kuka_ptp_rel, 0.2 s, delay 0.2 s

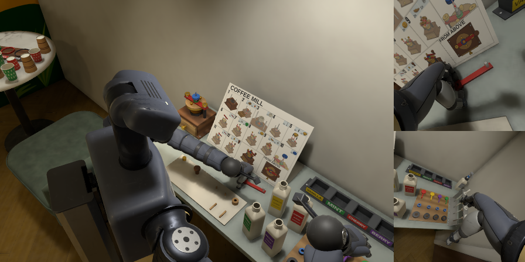R joints 72 84 -53 131 -106 80 -134, 440 -329 1140, 0 0 -100, 100 0 0, 96, tips 15 -12 123, 21 106 124, 4 106 125, -13 107 122, -28 104 102. L joints 32 33 -64 103 5 -88 91, 498 167 796, 1 -1 -100, -86 -51 0, 19, tips 17 -23 106, 17 -70 107, 6 -44 75, -10 -40 66, -21 -39 60. Torso joints 752. Base. Camera -23 -544 1939, 28 66 -70, 91 -41 -1

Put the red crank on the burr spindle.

L: GRIP(9.7)
L: SET_thumb({thumb_x -0.1, thumb_y -1.1, thumb_z 0.0})
L: SET_index({index_x -0.2, index_y 4.1, index_z -0.6})
